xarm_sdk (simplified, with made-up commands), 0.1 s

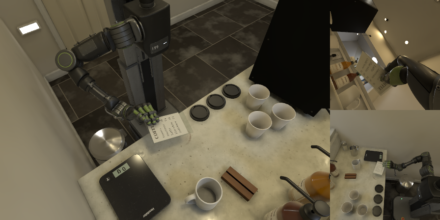R 440 -263 102, 100 -1 -6, 6 38 92, 0, tips 16 46 112, 23 62 112, 6 58 115, -11 55 111, -28 73 99. Camera 815 -460 734, -50 33 -80, 60 80 -5
arm.set_servo_cartesian([439.9, -262.8, 102.4, 94.0, 22.1, 90.8])
arm.set_gripper_position(0)
arm.move_thumb(16.4, 46.1, 111.9)
arm.move_index(23.1, 62.4, 112.5)
arm.move_middle(5.8, 58.0, 115.3)
arm.move_ring(-11.1, 55.5, 110.6)
arm.move_little(-28.1, 72.7, 99.2)

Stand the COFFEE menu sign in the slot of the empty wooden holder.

arm.set_servo_cartesian([491.2, -246.2, 131.3, 92.5, 35.6, 97.1])
arm.move_thumb(21.6, 74.4, 95.8)
arm.move_index(23.2, 50.0, 108.3)
arm.move_middle(5.5, 42.6, 107.2)
arm.move_ring(-11.3, 52.6, 109.2)
arm.move_little(-28.0, 72.6, 99.2)
